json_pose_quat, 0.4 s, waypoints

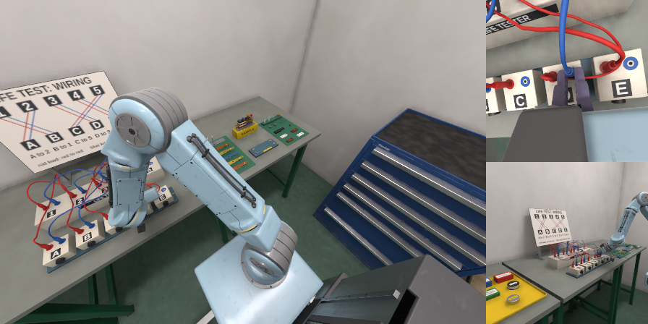R 506 278 922, 72 0 -69, -1 -100 -1, 11. Base. Camera 3 137 1498, 54 -40 -74, -60 -80 0
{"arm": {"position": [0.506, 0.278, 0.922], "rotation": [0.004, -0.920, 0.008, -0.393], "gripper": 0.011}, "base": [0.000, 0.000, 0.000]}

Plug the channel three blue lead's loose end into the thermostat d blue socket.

{"arm": {"position": [0.506, 0.278, 0.916], "rotation": [0.004, -0.921, 0.007, -0.391], "gripper": 0.000}}
